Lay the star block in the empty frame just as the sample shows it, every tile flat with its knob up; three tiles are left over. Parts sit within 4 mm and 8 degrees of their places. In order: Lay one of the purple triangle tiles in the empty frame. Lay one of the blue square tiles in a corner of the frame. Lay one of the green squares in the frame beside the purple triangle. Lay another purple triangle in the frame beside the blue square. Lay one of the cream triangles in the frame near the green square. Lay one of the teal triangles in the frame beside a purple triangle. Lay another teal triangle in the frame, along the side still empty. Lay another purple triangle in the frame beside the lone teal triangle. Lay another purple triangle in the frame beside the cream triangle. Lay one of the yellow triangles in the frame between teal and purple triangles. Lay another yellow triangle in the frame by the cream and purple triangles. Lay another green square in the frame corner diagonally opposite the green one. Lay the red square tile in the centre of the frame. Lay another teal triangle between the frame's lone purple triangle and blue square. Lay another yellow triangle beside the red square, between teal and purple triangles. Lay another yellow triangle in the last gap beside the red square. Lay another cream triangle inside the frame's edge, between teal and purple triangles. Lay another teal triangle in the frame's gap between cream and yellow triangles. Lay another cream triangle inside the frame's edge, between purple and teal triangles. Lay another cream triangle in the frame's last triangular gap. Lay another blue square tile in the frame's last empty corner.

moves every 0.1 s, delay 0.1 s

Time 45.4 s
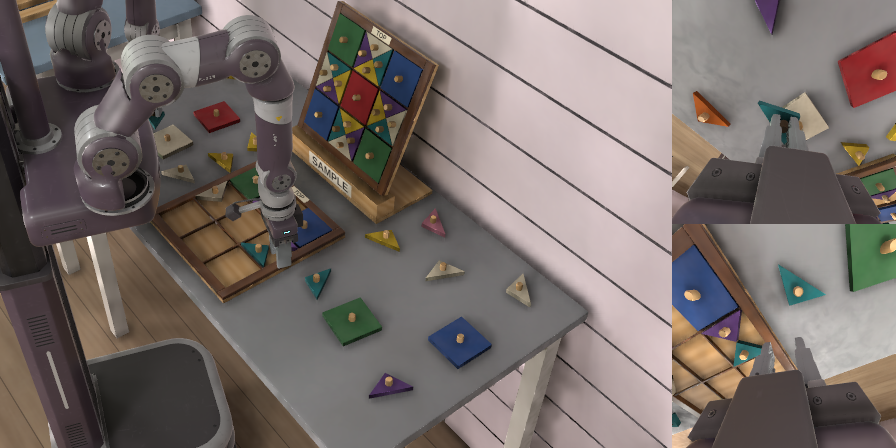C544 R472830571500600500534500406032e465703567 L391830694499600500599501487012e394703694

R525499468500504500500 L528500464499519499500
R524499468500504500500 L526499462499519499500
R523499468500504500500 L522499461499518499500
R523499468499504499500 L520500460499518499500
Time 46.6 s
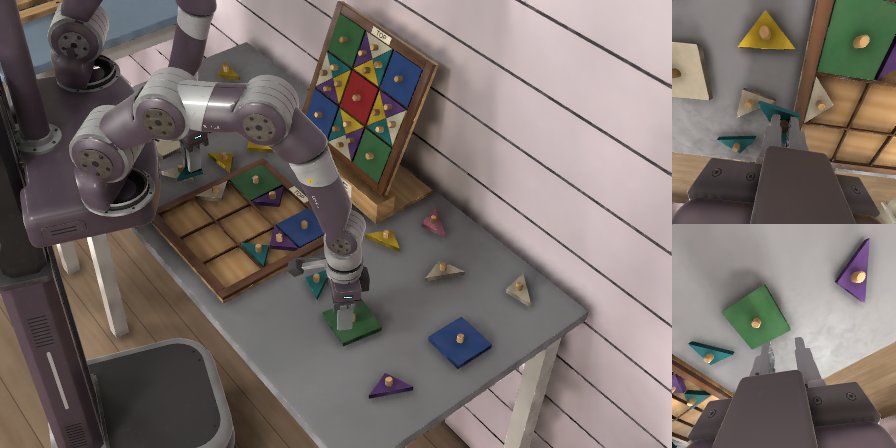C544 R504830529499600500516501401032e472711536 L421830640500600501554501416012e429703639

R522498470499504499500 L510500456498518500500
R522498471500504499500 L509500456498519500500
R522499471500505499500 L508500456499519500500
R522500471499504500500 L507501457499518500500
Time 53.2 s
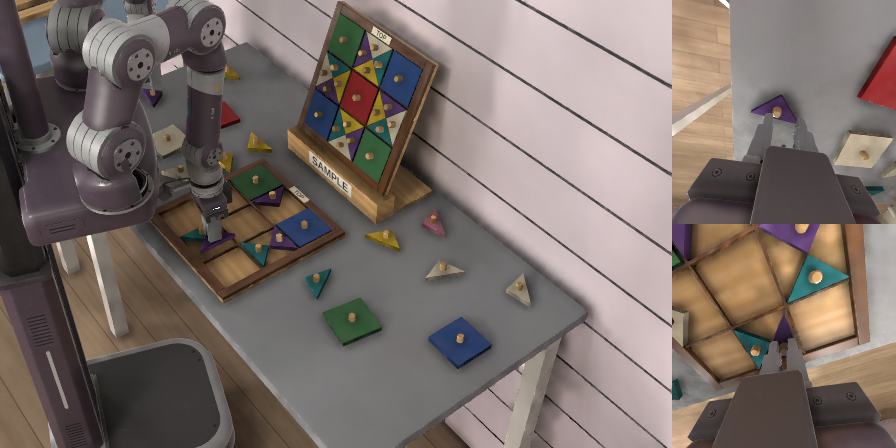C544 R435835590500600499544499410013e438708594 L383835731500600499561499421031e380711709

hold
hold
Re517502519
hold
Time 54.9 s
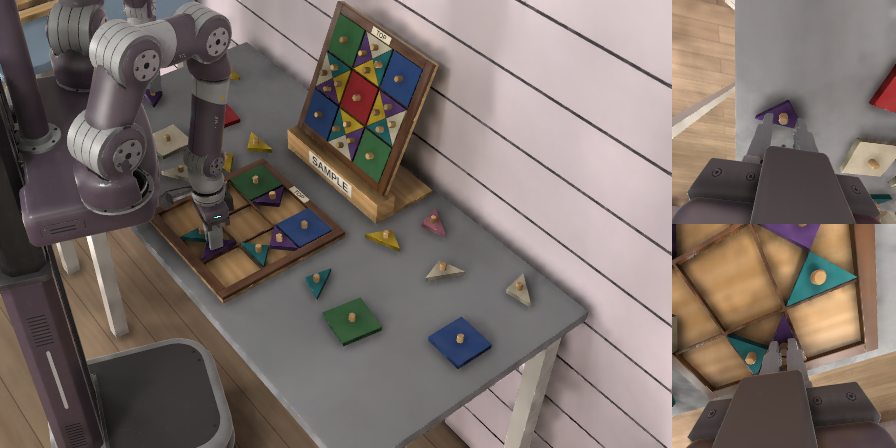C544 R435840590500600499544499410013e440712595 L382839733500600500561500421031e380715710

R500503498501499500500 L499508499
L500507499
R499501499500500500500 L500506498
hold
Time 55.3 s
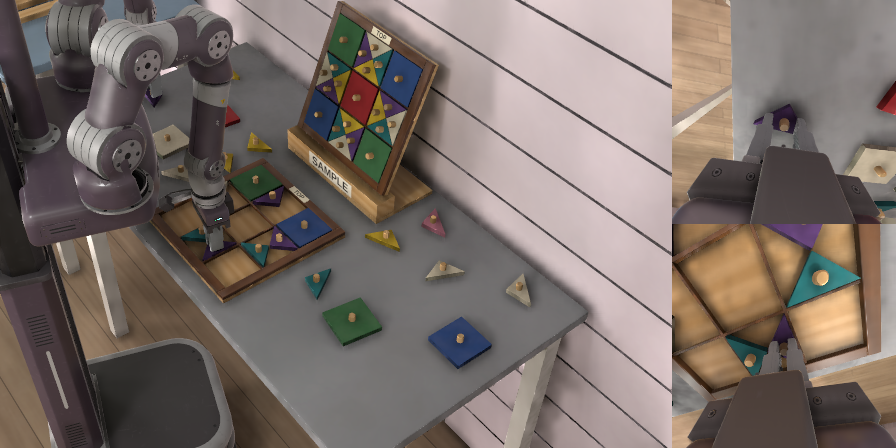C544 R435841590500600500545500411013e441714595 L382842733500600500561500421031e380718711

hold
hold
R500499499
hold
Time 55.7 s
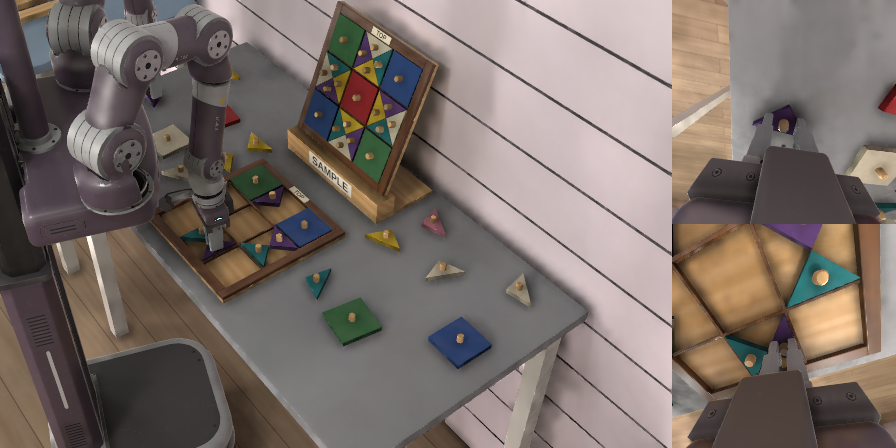C544 R435841590500600500545500411013e440714595 L382843733500600500561500421031e380719712

hold
R499500499
R499500499500500500519 L500499499500500499468
hold
hold
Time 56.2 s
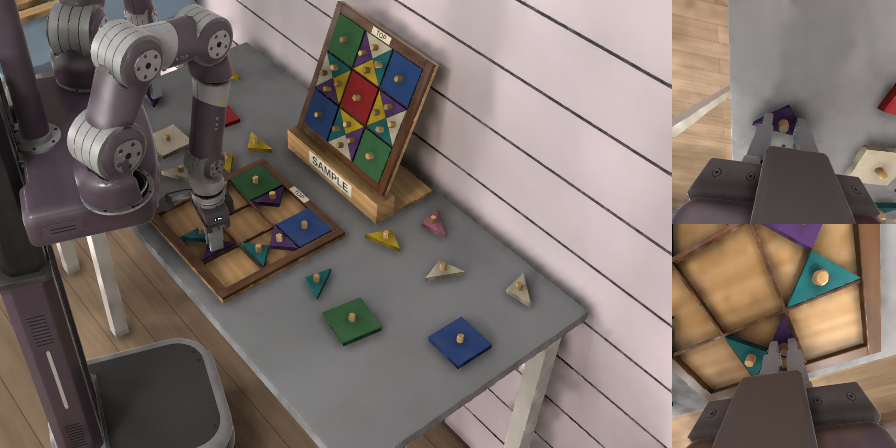C544 R435841590500600500545500411018e440714595 L382843733500600500561500421023e379719712

hold
R500497499 L499496499
R500490498 L499488499
R502483498500499500500 L501480496
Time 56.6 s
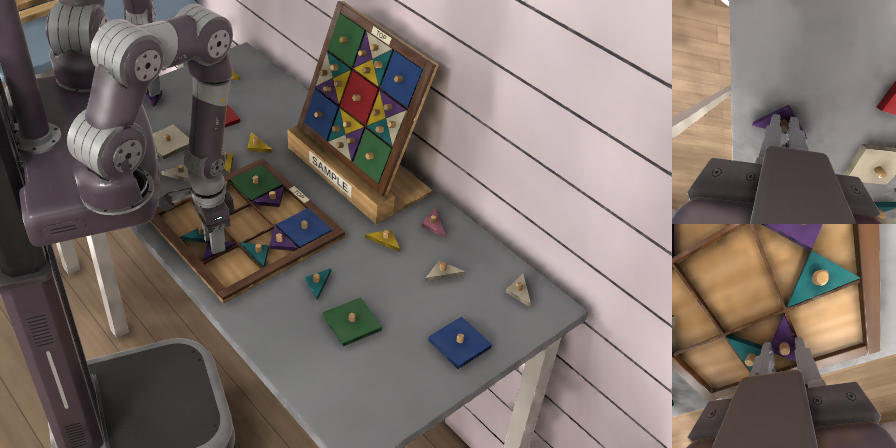C544 R435840590500600500545500411032e440713595 L382842733500600500561500421012e379718711

R506478497500497500500 L504473490
R515478496500495500500 L508472480
R527485495500491500500 L513480466500499500500
R538492495500487500500 L519490455
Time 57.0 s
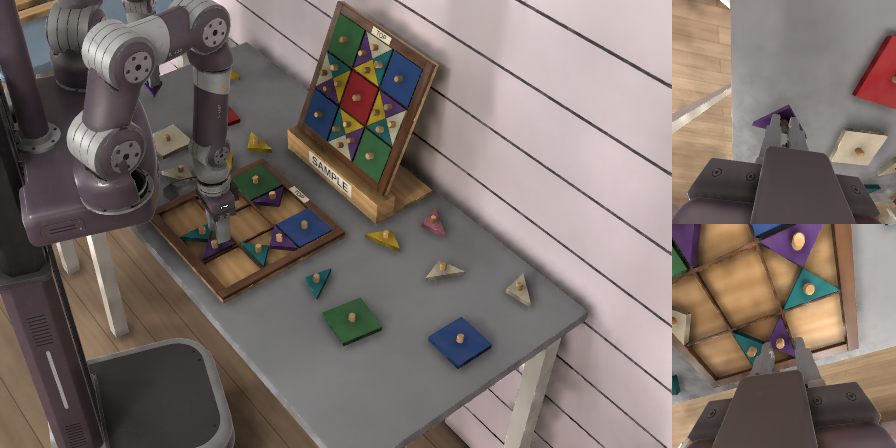C544 R440831589500600500550500413032e440705590 L384831727501600501562500421012e381708707

R543497496500486500500 L522496450499499500500
R544500497500485500500 L522499449499498501500
R545500498499484500500e530502494 L522499448
R545499499500485500500 L522498448499499500500
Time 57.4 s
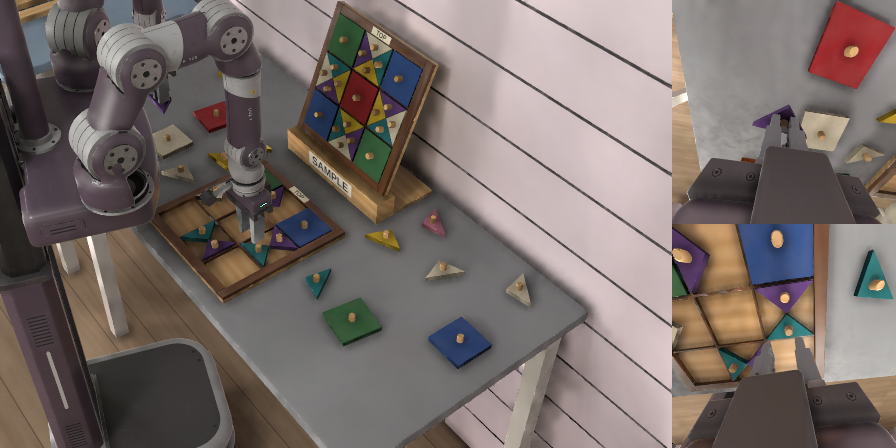C544 R458830588500600500567500426032e451703584 L394830706500600501564501423012e391703700

R546499500500485499500 L522498448499499499500
R545499501501485499500 L522499448500498499500
R545498502501485499500 L521499447
R544499503500485499500 L521499448499499499500
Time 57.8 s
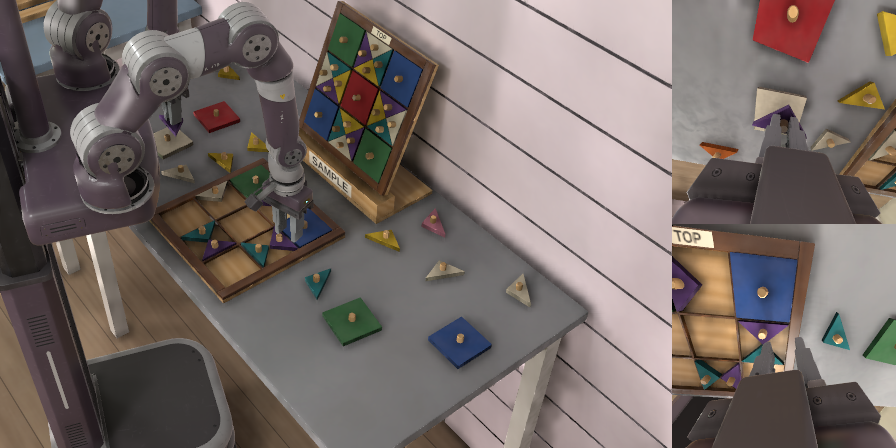C544 R478830588500600500582501443032e461705581 L405830684499600501565502424012e405702687

R543499505499485500500 L522499449499499499500
R544499507500485500500 L522500448499499499500
R543499507500485499500 L522500449499499499500
R542499508500485499500 L521500449498498499500
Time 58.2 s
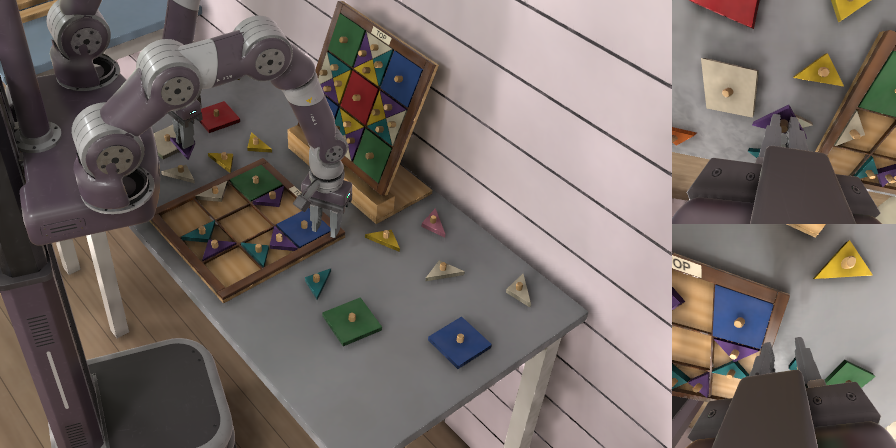C544 R497830591499600500593501463032e467710579 L415830661499600502567502426012e421703666

R542499510500485499500 L522500448
R541499512500485499500 L522500449498499499500
R540500513500485499500 L522501450
R537502513501486499500 L521503454499499500500
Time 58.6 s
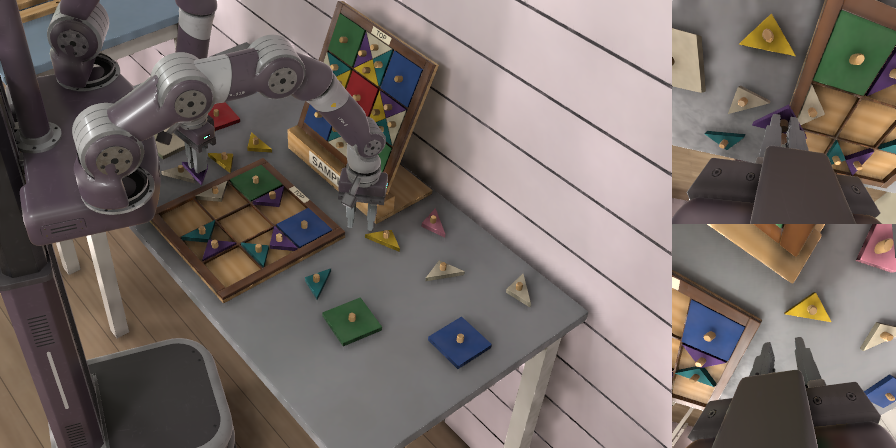C544 R516830596499600499599501486032e472719579 L425830639500600501568501427012e428703641

R530508511501489499500 L518509462499498500500
R520512508500493499500 L512513474
R509513505500496498500 L506512487
R502510502 L502509496
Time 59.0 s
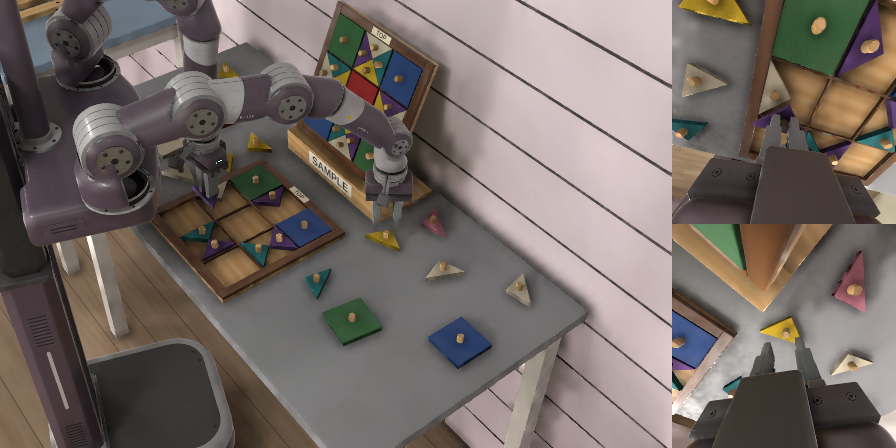C544 R528834600499600499600501501032e476734580 L432834624499600501570501428012e429706625

hold
hold
hold
L499500500
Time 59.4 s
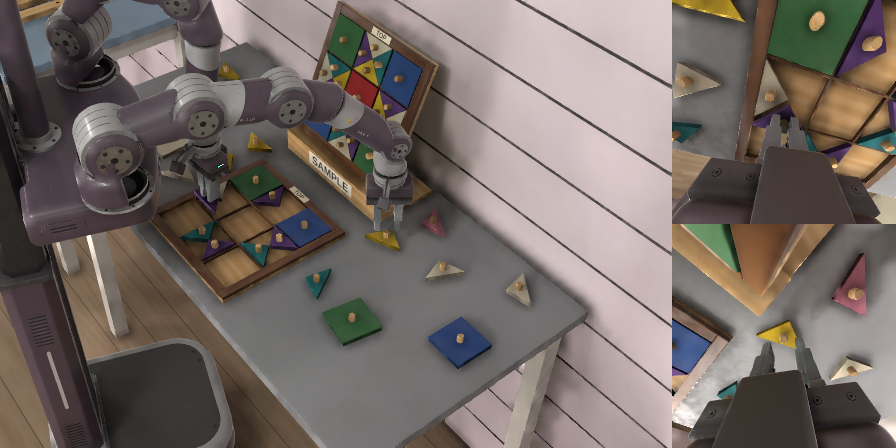C544 R528836600500600500600500501032e476736580 L432836624500600500570500428012e430708624

hold
hold
R498499501 L499500500
L499500501
hold
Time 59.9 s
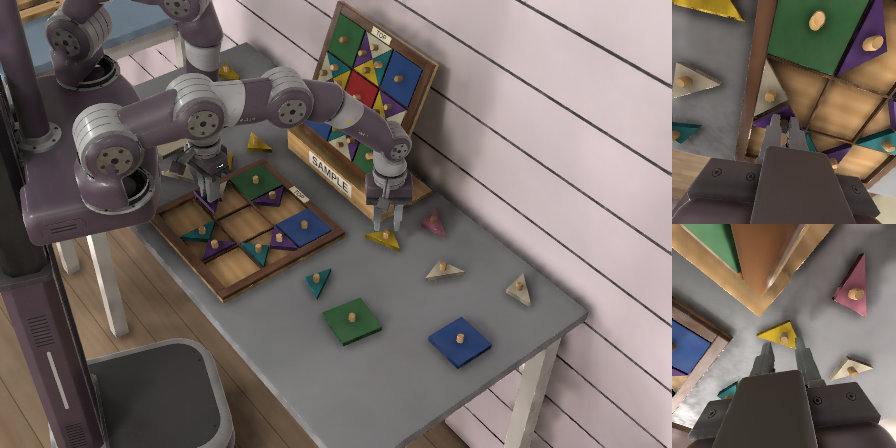C544 R528836600500600500600500501032e476736581 L432836624500600500570500428012e430709624

hold
hold
R499502501 L499501501
R499506502 L500503501
R499509502 L500505501
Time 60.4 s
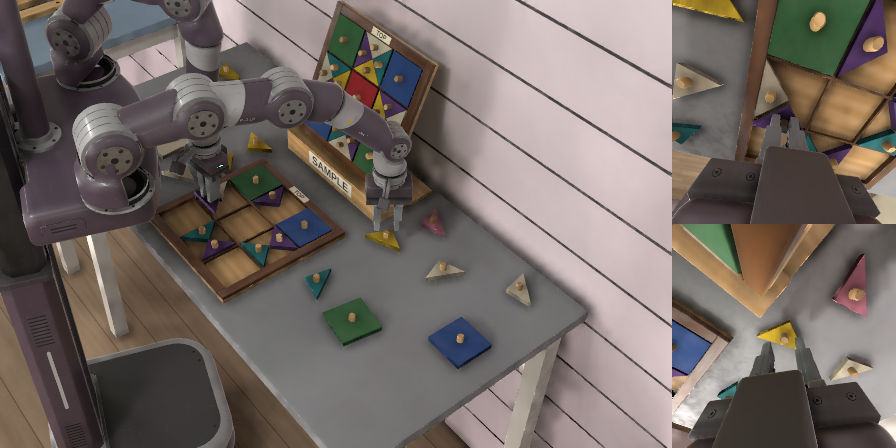C544 R528837601500600500600500501032e476737581 L432836624500600500570500428012e430709624

R499511501 L499506501
R499510500500500500500 L499507500
R499508500 L499507500
R499505500 L498505500
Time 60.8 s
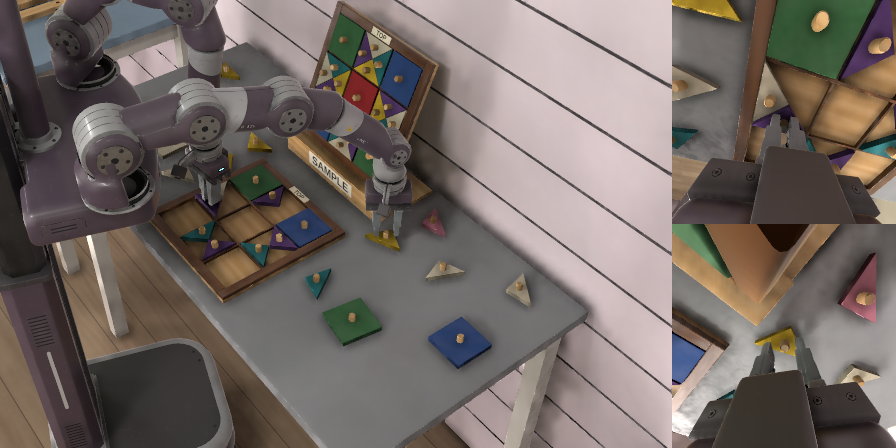C544 R528842601500600500600500501032e476742581 L432839625500600500570500428012e432712624

R499503500 L499503500
hold
hold
R499499500500500500468 L499500500500500500519
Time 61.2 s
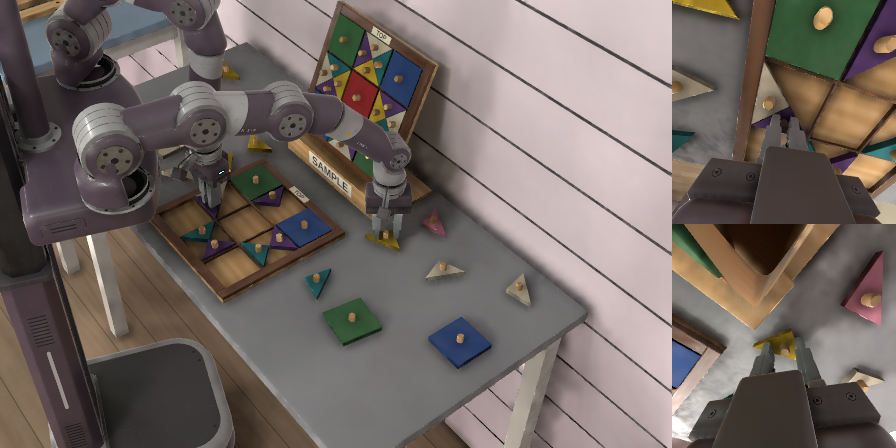C544 R528844601500600500600500501032e476744581 L432841625500600500570500428012e432714624

hold
hold
hold
R498498500 L499498500
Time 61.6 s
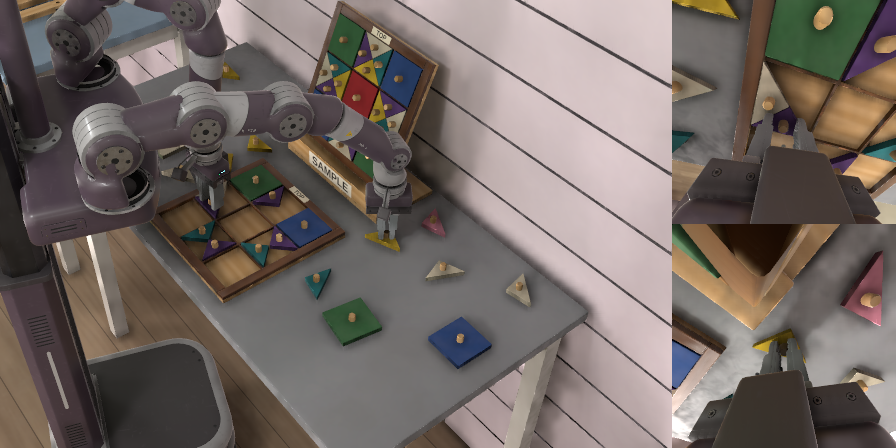C544 R528844601500600500600500501013e476744581 L432841625500600500570500428031e432714624

R498491500 L499492500
R498482500 L499485501
R496473499500503500500 L498478506500499500500
R492470497500506500500 L498475513500498500500
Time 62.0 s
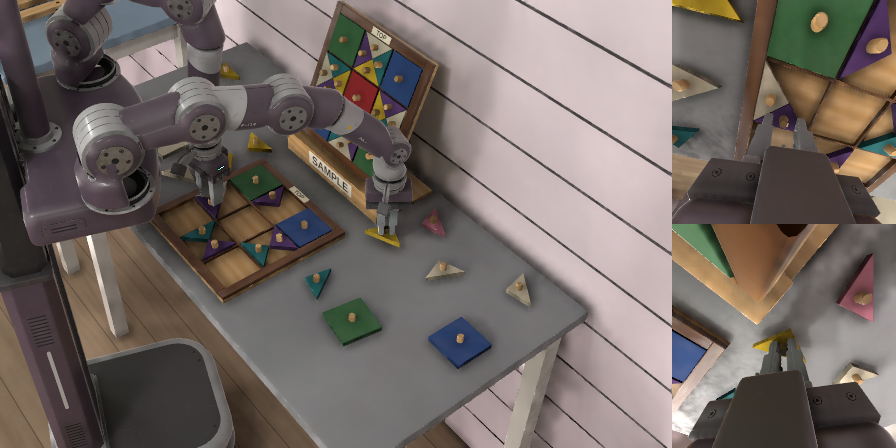C544 R527839601500600500600500501013e476740581 L432837625500600500570500428031e431711625

R487476495500510500500 L499482524500496500500
R482486493500514501500 L499491535500494500500
R479494493500517501500 L499496541500493500500
R478497493500518501500 L498499543501493500500
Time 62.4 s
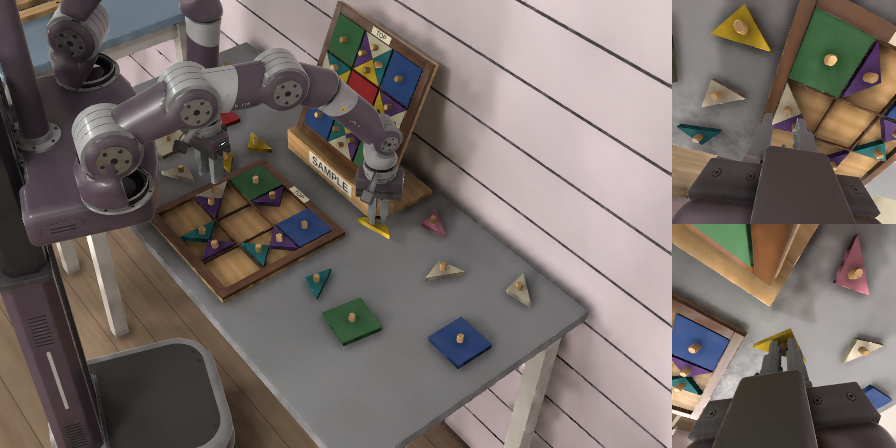C544 R522831599501600500599500483013e475726580 L432830637500600499575499433031e429703635

R477498493500519501500 L498500544501493500500
R477499493500519501500 L498499544501492500500
R476500493499519500500 L498499544501492500500
R477499494499518500500e496494501 L499500543501493500500e496501538
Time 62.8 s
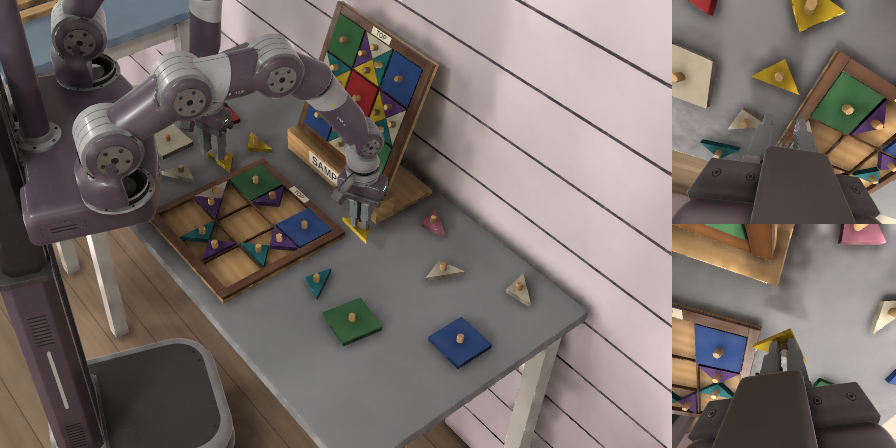C544 R512830596500600500590500456013e472719579 L431830657500600499581500442031e428703654

R477499495500518500500 L499500543501493500500
R477499496500518500500 L499500542501492500500
R476499496500519501500 L499500543500492499500
R476499496500518501500 L498500543500493499500
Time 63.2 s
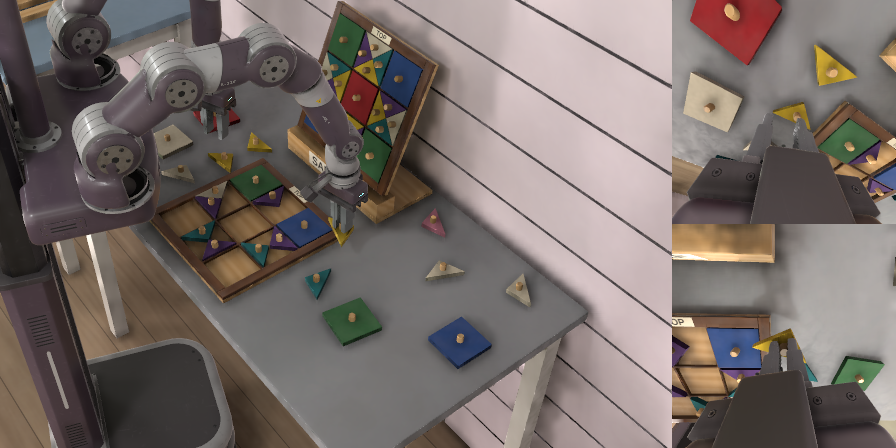C544 R502830594501600500574499433013e469713580 L431830676500600500587500451031e424703670

R476500497500518500500 L498501543500493499500
R476500498500518500500 L498501544501492500500
R477499499501518501500 L498500545501492500500
R477499499501519501500 L499500545501492500500
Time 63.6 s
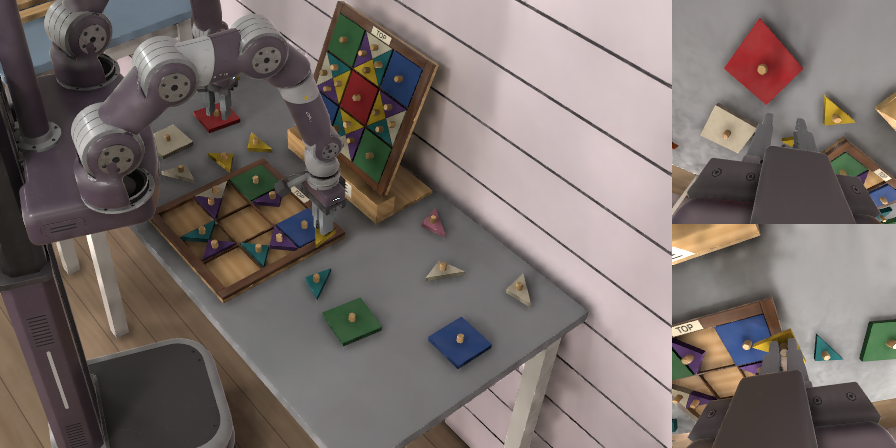C544 R493830593501600499555499417013e466710580 L430830693500600499592499460031e418704682

R476500499500519501500 L499499545501493500500
R476499500500518500500 L498499545501493500500
R476499500500518500500 L499500544501492500500
R476500501500519500500 L499500545501492500500
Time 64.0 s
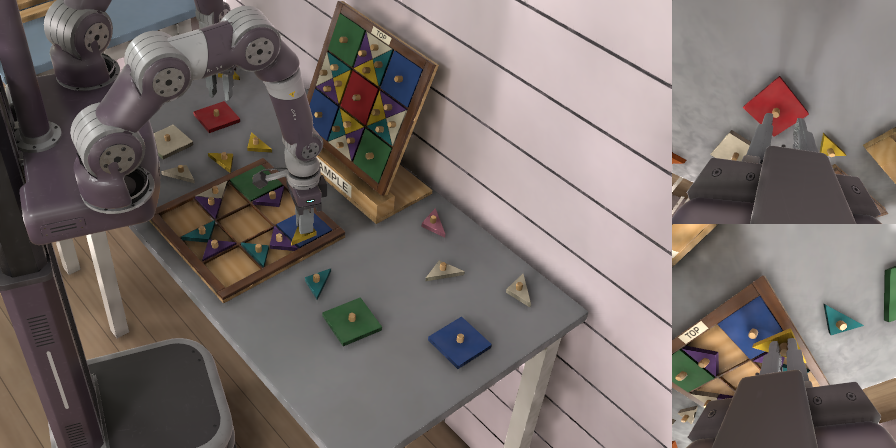C544 R482830593500600500526500404013e462707582 L430830715500600499596499472031e413707692

R477500502500518500500 L499499545501493500500
R477499502501518501500 L499499545501493500500
R477499503501519501500 L499499544501493500500
R477500503500519500500 L499499544501493500500
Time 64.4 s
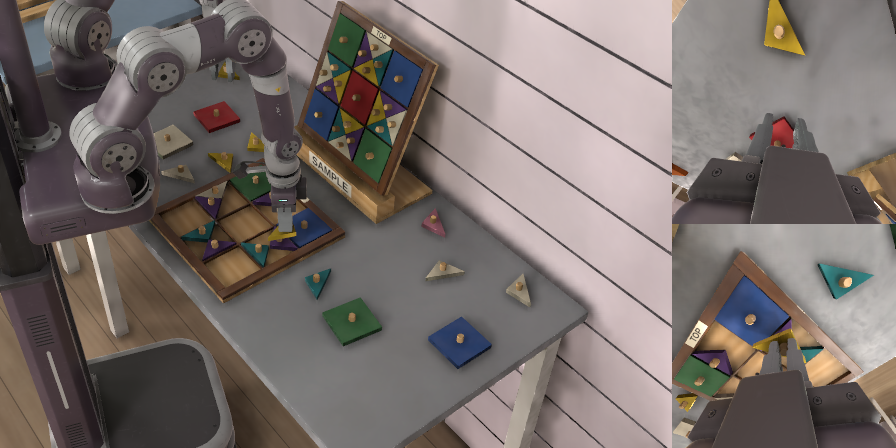C544 R472830594500600500498500400013e458705585 L429830734500600499598500482031e409713701

R477500504500518500500 L499500544501493500500
R477502504500517501500 L499502542501493500500
R482507504500514501500 L499507535501494500500
R487512503500511500500 L499511525501495500500
